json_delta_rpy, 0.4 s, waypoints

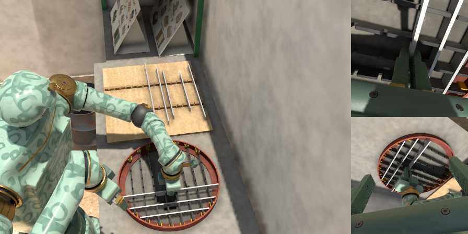R 370 -129 311, 9 26 -96, -89 45 3, 110. L 514 70 42, 0 0 -100, 34 -94 0, 5. Base. Camera 612 -595 1176, -9 67 -74, 98 17 3

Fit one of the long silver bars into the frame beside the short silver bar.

{"right": {"position": {"x": -0.4, "y": 0.3, "z": 0.1}}, "left": {"position": {"x": 0.4, "y": -0.5, "z": -15.9}, "rotation": {"roll": 0.0, "pitch": -0.1, "yaw": 0.0}, "grip": 0.00}, "base": {"forward": -0.1, "left": 0.0, "turn_left": 0.0}}
